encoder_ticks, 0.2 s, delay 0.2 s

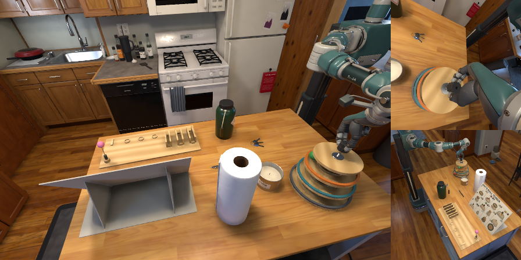R joints 95 54 -95 47 102 -113 -158, 542 -476 227, 22 -10 -97, -86 45 -24, 26, tips 15 25 124, 23 65 126, 6 67 125, -10 43 56, -22 42 51. Torso joints 816. Base. Camera 870 -1038 667, -76 12 -64, 19 98 -4
3131,2659,970,2581,3207,764,256,26,15,25,124,23,65,126,6,67,125,-10,43,56,-22,42,51,816,0,0,2048

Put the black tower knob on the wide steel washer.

3127,2649,969,2557,3205,760,242,11,16,46,118,22,55,123,5,56,121,-10,43,56,-21,42,51,816,0,0,2048
